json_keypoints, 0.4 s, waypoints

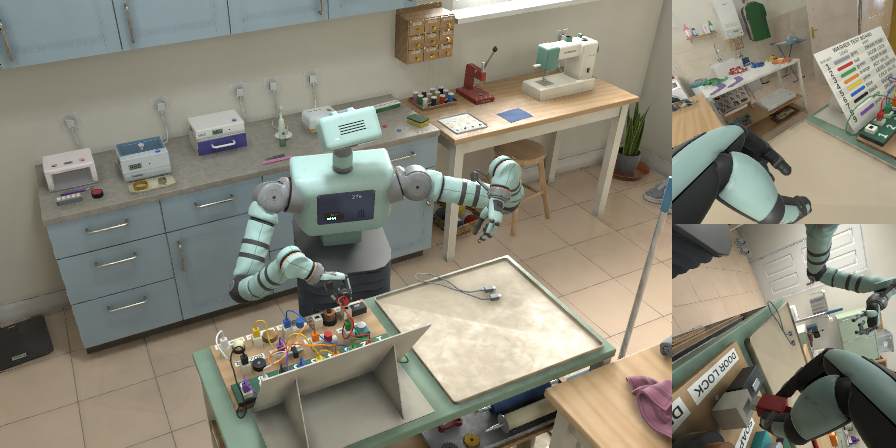R 447 -60 78, 36 31 -88, -27 94 21, 6, tips 14 27 105, 13 53 105, 6 38 53. L 430 333 243, 0 -51 -86, -100 0 0, 16, tips 13 -19 105, 12 -59 105, 5 -36 62. Base. Camera 1916 -290 1320, -83 12 -55, 16 99 -2
{"right": {"points": [403.6, -96.6, 183.6, 450.0, -72.1, 74.9, 443.0, -47.7, 80.5], "thumb": [14.1, 26.6, 104.5], "index": [13.0, 52.7, 105.3], "middle": [5.6, 37.7, 52.9]}, "left": {"points": [429.4, 394.1, 346.3, 411.9, 333.3, 242.8, 447.7, 333.4, 242.9], "thumb": [12.7, -19.4, 104.7], "index": [12.5, -59.4, 105.4], "middle": [5.1, -36.2, 62.0]}, "base": [0.0, 0.0, 0.000]}

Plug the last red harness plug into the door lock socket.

{"right": {"points": [404.8, -99.5, 177.8, 450.9, -71.5, 70.1, 444.6, -52.9, 74.1], "thumb": [14.3, 32.6, 102.5], "index": [14.0, 46.7, 103.3], "middle": [5.6, 37.6, 54.5]}, "left": {"points": [429.8, 393.9, 346.2, 412.6, 333.5, 242.5, 448.0, 333.5, 242.6], "thumb": [11.8, -19.6, 104.6], "index": [12.3, -59.8, 105.7], "middle": [5.2, -36.5, 61.2]}, "base": [0.1, 0.1, 0.000]}
